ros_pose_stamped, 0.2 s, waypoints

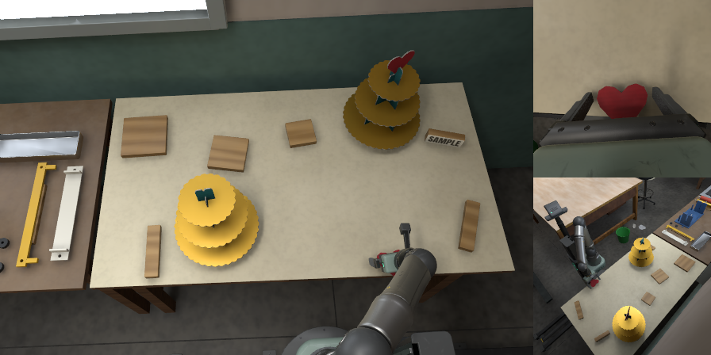R -157 -304 23, 4 -34 -94, -99 -12 0, 108. Base. Camera 181 51 1314, 1 -44 -90, -100 4 -3
pose: {position: {x: -0.1572, y: -0.3039, z: 0.0231}, orientation: {x: 0.736, y: -0.654, z: 0.132, w: 0.115}}
gripper: {position: 0.1081}
base: {forward: 0.0000, left: 0.0000, turn_left: 0.000}

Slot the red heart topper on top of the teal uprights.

pose: {position: {x: -0.1569, y: -0.3039, z: 0.0224}, orientation: {x: 0.736, y: -0.654, z: 0.132, w: 0.116}}
base: {forward: 0.0002, left: 0.0000, turn_left: 0.000}
